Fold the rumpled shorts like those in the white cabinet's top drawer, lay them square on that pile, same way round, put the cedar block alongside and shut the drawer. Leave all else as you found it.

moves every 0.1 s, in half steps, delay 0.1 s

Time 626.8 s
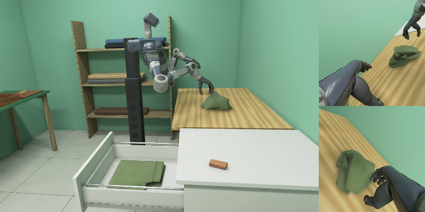C518 R584605646505600500598495519047t516517624i521578626m504580626r488579622l473581609e499570589 L574574753527594481422533554096t515512623i521395624m504394626r488393622l473396603e518606775

R515534506500490504500 L491502504499514497500
R510522503501494503500e512496503 L493500505498510499500e494500510
R503510502
R500502500 L497500501500502500500
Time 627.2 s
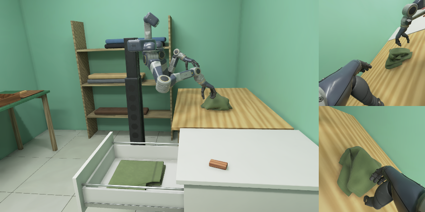C518 R588613648500600500596500526048t515515624i521578626m504579625r488579622l473581609e503571590 L573575754526594477430534562096t515512623i521395624m504394626r488393622l473396603e516606776

hold
hold
hold
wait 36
R499504502
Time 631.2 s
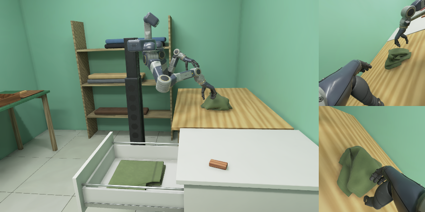C518 R588613648500600500597500526048t515515624i521578626m504579625r488579622l473581609e503571590 L573575754526594477430534563096t515512623i521395624m504394626r488393622l473396603e516606776

R499508502
R497510501
R497510501
R498510499
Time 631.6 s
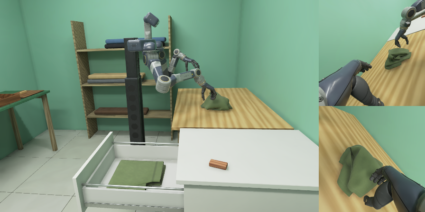C518 R588615648500600500597500526048t515515624i521578626m504579625r488579622l473581609e503572590 L573575754526594477430534563096t515512623i521395624m504394626r488393622l473396603e516606776

R498510499
R497512501
R497512501
R500510500
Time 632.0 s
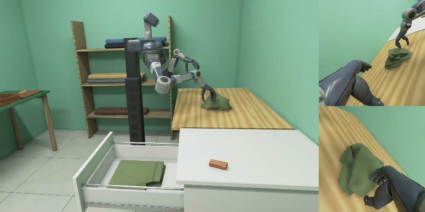C518 R588618648500600500597500526048t515515624i521578626m504579625r488579622l473581609e502573591 L573575754526594477430534563096t515512623i521395624m504394626r488393622l473396603e516606776

R500508500
R497510501
R497510501
R497510501
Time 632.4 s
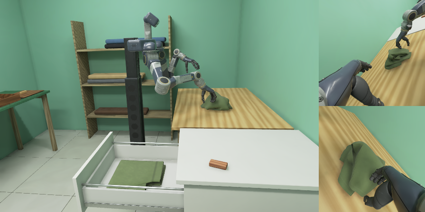C518 R588621648500600501597499526048t515515624i521578626m504579625r488579622l473581609e501575592 L573575754526594477430534563096t515512623i521395624m504394626r488393622l473396603e516606776

R497510501
R498510499
R500510500
R499510502
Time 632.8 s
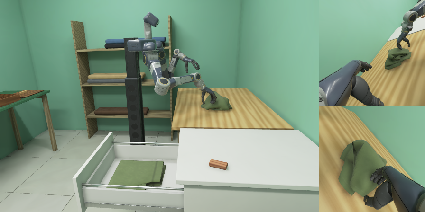C518 R588623647500600500597500526048t515515624i521578626m504579625r488579622l473581609e501576592 L573575754526594477430534563096t515512623i521395624m504394626r488393622l473396603e516606776

R499510502
R497510501499500502500
R497510501
R497510501
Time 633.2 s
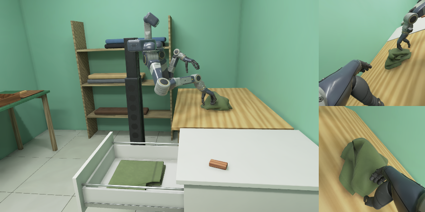C518 R588626648500600500597500526048t515515624i521578626m504579625r488579622l473581609e501577593 L573575754526594477430534563096t515512623i521395624m504394626r488393622l473396603e516606776

R498510499
R498510499
R497510501
R499510502i500500499
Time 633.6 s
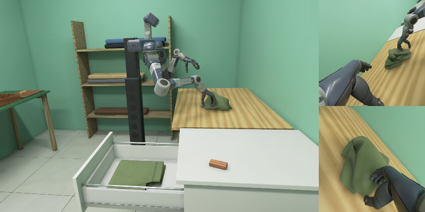C518 R588628648500600500597500526048t515515624i521578626m504579625r488579622l473581609e500578593 L573575754526594477430534563096t515512623i521395624m504394626r488393622l473396603e516606776

R500510500
R497510501
R497512501i500501500
R497512501
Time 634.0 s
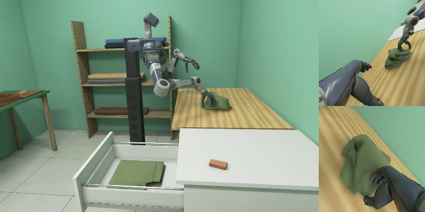C518 R588630648500600500597500526048t515515624i521578625m504578625r488579622l473581609e500579594 L573575754526594477430534563096t515512623i521395624m504394626r488393622l473396603e516606776

R498510499e503498499
R498512499i500501501
R499514502
R500498500500500500500
